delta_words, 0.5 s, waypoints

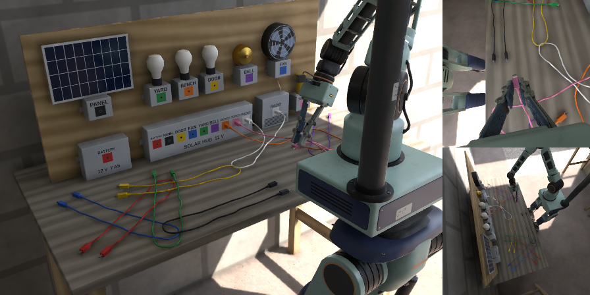R 225 580 1280, -38 86 -32, -65 0 76, 15. Base. Camera 684, -1 43 90, 100 3 0

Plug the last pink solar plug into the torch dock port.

R right 21 up 76 away 78 cw 23 close 15 B500500500
